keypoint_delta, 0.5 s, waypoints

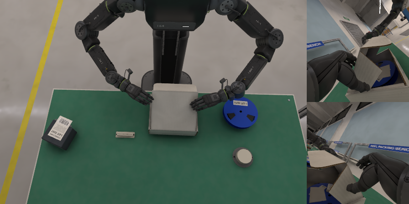R -34 1025 482, 74 60 -31, 38 -75 -53, 57, tips 14 4 104, 18 73 106, 3 74 105, -11 74 102, -23 76 91. L 210 1058 461, -58 81 -11, 75 58 30, 66, tips 13 0 105, 18 -81 105, 3 -77 105, -11 -77 102, -23 -77 91. Base. Camera 1194, -1 91 41, 100 1 0

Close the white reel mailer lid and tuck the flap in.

R613440542466509458461516460t500500500i500500500m500500500r500500500l500499500 L478502447566510501545553527t499500500i499505501m500500500r500500500l500498499 B500500500
